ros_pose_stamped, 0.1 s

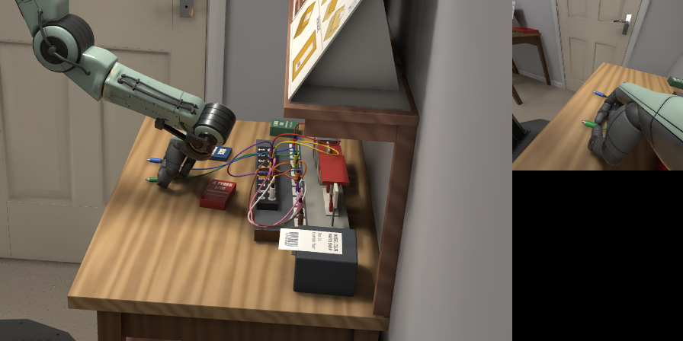R 422 -6 0, -45 5 -89, 12 99 0, 0, tips 22 40 129, 25 64 131, 8 53 82, -13 48 73. Camera 402 -1720 866, 12 89 -44, 99 -11 5
pose: {position: {x: 0.4223, y: -0.0061, z: 0.0002}, orientation: {x: -0.058, y: -0.971, z: -0.012, w: 0.232}}
gripper: {position: 0.0000}
thumb: {thumb_x: 0.0223, thumb_y: 0.0404, thumb_z: 0.1287}
index: {index_x: 0.0254, index_y: 0.0638, index_z: 0.1313}
middle: {middle_x: 0.0084, middle_y: 0.0529, middle_z: 0.0823}
ring: {ring_x: -0.0132, ring_y: 0.0482, ring_z: 0.0734}

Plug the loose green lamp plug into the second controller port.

pose: {position: {x: 0.4205, y: -0.0087, z: 0.0084}, orientation: {x: -0.073, y: -0.970, z: -0.016, w: 0.232}}
thumb: {thumb_x: 0.0225, thumb_y: 0.0474, thumb_z: 0.1256}
index: {index_x: 0.0264, index_y: 0.0564, index_z: 0.1272}
middle: {middle_x: 0.0084, middle_y: 0.0529, middle_z: 0.0783}
ring: {ring_x: -0.0132, ring_y: 0.0492, ring_z: 0.0704}
